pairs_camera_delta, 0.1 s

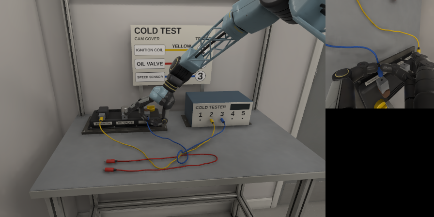R -72 57 960, -55 80 26, -83 -55 -8, 4, tips 0 -16 157, 30 94 177, 0 11 160, -30 94 177. Camera 498, 1 -92 -39

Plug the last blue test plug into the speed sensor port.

position x=-1 y=-2 z=+5 rotation rx=+0.0 ry=-0.3 rz=+0.2 grip=-4 thumb thumb_x=+0 thumb_y=+8 thumb_z=-4 index index_x=+0 index_y=-1 index_z=+0 middle middle_x=+0 middle_y=-15 middle_z=-10 ring ring_x=+0 ring_y=-1 ring_z=+0
